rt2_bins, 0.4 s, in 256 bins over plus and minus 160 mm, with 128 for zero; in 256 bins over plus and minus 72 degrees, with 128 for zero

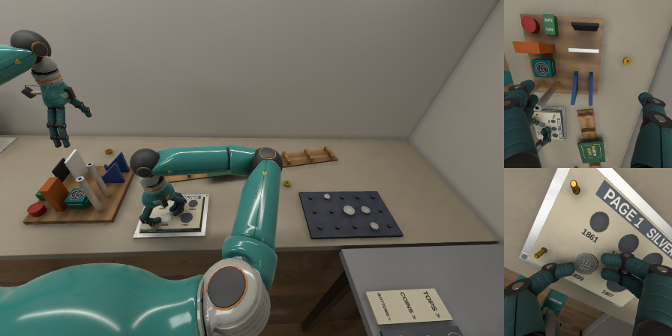R 402 -21 26, 1 -2 -100, 61 -79 2, 34, tips 0 -26 130, 12 25 131, -12 25 131. L 608 261 219, 0 0 -100, 100 0 0, 126, tips 0 83 140, 12 -82 142, -12 -82 142. Base. Camera -32 -229 651, 72 -9 -68, -6 -100 6

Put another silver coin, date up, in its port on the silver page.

0 126 131 128 128 128 128 187 128 128 128 128 128 128 128 128 128 128 128 128 128 128 128 1 128 128 128 128 128 128 128 128 128 128 128 128
